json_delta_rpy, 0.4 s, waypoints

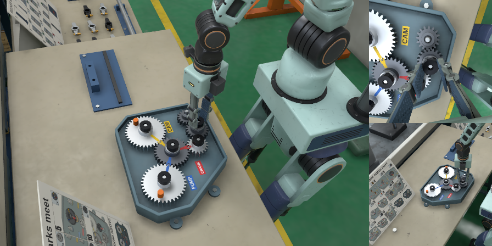R 298 -32 101, 0 -1 -100, -91 -42 0, 31. Base. Camera 605 551 828, -27 -60 -75, -94 34 7

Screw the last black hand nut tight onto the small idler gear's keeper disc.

{"arm": {"rotation": {"roll": 0.0, "pitch": -0.1, "yaw": 0.0}, "grip": 0.33}}
